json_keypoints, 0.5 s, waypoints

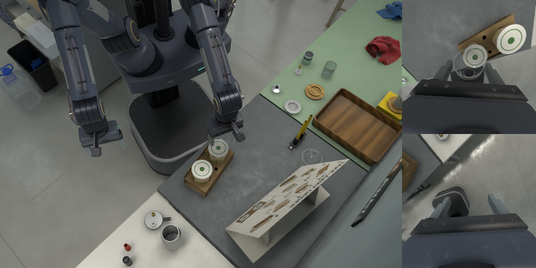R 384 -411 899, 0 0 -100, -26 -97 0, 90. L 507 -44 835, 0 0 -100, -13 -99 0, 78. Base. Camera 981 -415 1911, -43 25 -87, 50 87 1
{"right": {"points": [384.0, -410.9, 1019.5, 398.5, -357.8, 899.4, 369.9, -464.5, 899.6]}, "left": {"points": [507.2, -44.4, 955.3, 500.9, -92.5, 835.1, 513.2, 4.4, 835.4]}, "base": [0.0, 0.0, 0.000]}

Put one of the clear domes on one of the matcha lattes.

{"right": {"points": [383.9, -411.6, 1019.8, 398.3, -357.7, 900.1, 370.3, -464.5, 899.5]}, "left": {"points": [508.0, -62.6, 925.3, 501.6, -111.2, 805.4, 513.8, -14.6, 805.2]}, "base": [0.1, 0.1, 0.000]}
